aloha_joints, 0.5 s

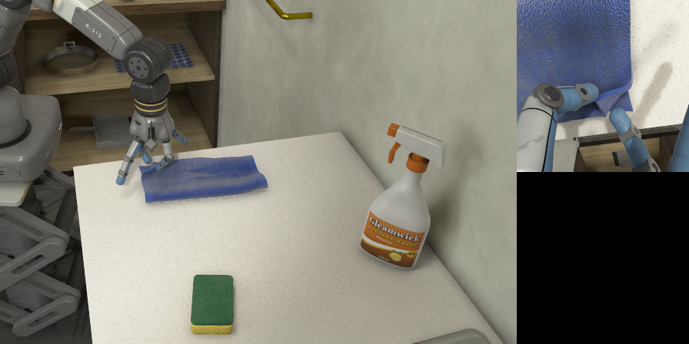R joints 25 28 88 0 63 -166, 399 -174 951, 0 0 -100, -77 63 0, 18, tips 0 -15 123, 88 0 115, 0 17 122, -90 0 114. Torso joints 174. Camera 523 -1038 1629, 8 78 -62, 100 -4 8
[0.433, 0.492, 1.544, 0.002, 1.107, -2.891, 0.15, 0.000, -0.015, 0.123, 0.088, 0.000, 0.115, 0.000, 0.017, 0.122, -0.090, 0.000, 0.114, 0.174]

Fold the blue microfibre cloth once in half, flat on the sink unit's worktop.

[0.433, 0.479, 1.524, 0.002, 1.141, -2.891, 0.29, 0.000, -0.025, 0.122, 0.096, 0.000, 0.109, 0.000, 0.025, 0.124, -0.097, 0.000, 0.108, 0.174]
